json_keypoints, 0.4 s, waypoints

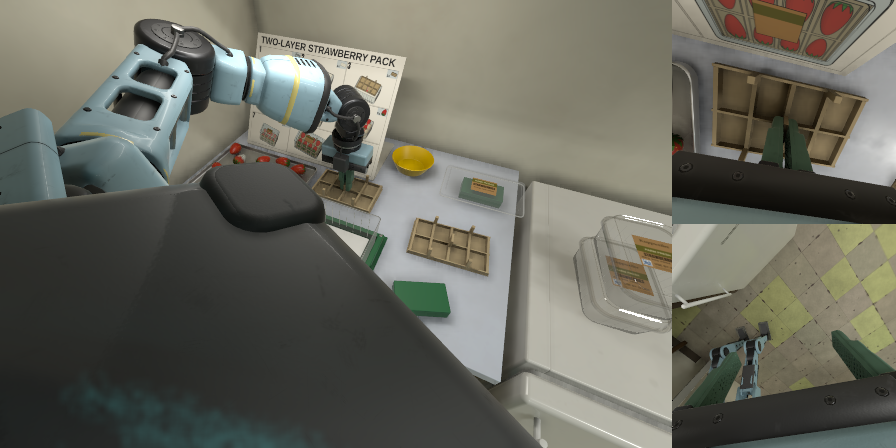R 330 -373 200, 0 0 -100, 0 -100 0, 110. L 481 494 25, 1 0 -100, 46 -89 0, 5. Base. Head 53 50. Camera 125 62 525, 39 52 -76, 80 -60 0
{"right": {"points": [330.4, -373.2, 320.0, 330.4, -308.2, 200.0, 330.5, -438.2, 200.0]}, "left": {"points": [480.4, 493.4, 144.9, 487.0, 483.0, 24.9, 475.7, 504.8, 24.9]}, "base": [0.0, 0.0, 0.000], "head": [0.928, 0.866]}

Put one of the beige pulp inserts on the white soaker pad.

{"left": {"points": [480.3, 493.4, 150.9, 486.3, 484.4, 30.9, 476.3, 503.5, 30.9]}}
